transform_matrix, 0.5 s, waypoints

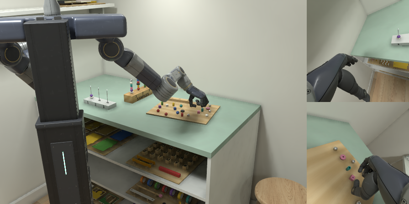R 311 -681 42, -1 -4 -100, -33 -94 4, 13, tips 17 27 106, 17 66 108, 6 44 75, -10 40 66, -22 39 59. L 495 182 218, 0 0 -100, -100 0 0, 96, tips 15 12 123, 21 -106 124, 4 -106 125, -13 -107 122, -28 -104 102. Base. Camera -1185 -183 683, 92 -15 -36, -17 -99 -2
right matrix: 0.945 -0.326 -0.012 0.311 -0.326 -0.945 -0.036 -0.681 0.000 0.038 -0.999 0.042; gripper: 0.013; thumb: 0.017 0.027 0.106; index: 0.017 0.066 0.108; middle: 0.006 0.044 0.075; ring: -0.010 0.040 0.066; little: -0.022 0.039 0.059
left matrix: 0.000 -1.000 -0.002 0.495 -1.000 0.000 0.002 0.182 -0.002 0.002 -1.000 0.218; gripper: 0.096; thumb: 0.015 0.012 0.123; index: 0.021 -0.106 0.124; middle: 0.004 -0.106 0.125; ring: -0.013 -0.107 0.122; little: -0.028 -0.104 0.102
base: 0.000 0.000 0.000

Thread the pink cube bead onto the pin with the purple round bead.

right matrix: 0.904 -0.426 -0.017 0.312 -0.426 -0.904 -0.032 -0.683 -0.002 0.036 -0.999 0.006; middle: 0.006 0.044 0.074; ring: -0.010 0.041 0.066; little: -0.021 0.039 0.059
left matrix: -0.001 -1.000 -0.001 0.495 -1.000 0.001 0.001 0.182 -0.001 0.001 -1.000 0.218
